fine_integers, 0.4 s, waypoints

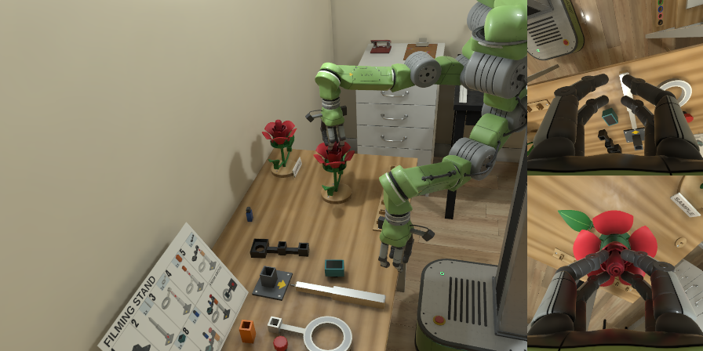R 552 34 228, 0 0 -100, 55 -83 0, 16, tips 19 -16 146, 18 16 147, -18 16 147, -18 -16 146. L 282 496 164, 0 0 -100, 26 97 0, 18, tips 18 17 147, 18 -17 146, -18 -17 147, -18 17 147. Base. Camera 197 1406 1094, 35 -75 -56, -93 -33 -14
55195,3416,22843,-30059,-9085,-80,1570,1861,-1572,14648,1842,1598,14660,-1842,1611,14694,-1842,-1587,14627,28176,49600,16438,-4153,-31138,51,1833,1829,1700,14668,1842,-1732,14641,-1842,-1733,14662,-1842,1728,14662,0,0,0

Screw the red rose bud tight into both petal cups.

55202,3393,22791,-27639,-14940,3,55,1862,-734,14650,1842,800,14667,-1842,646,14605,-1842,-964,14632,28159,49606,16429,-4155,-31136,43,1774,1821,1662,14698,1842,-1722,14645,-1842,-1725,14667,-1842,1719,14667,5,-4,0
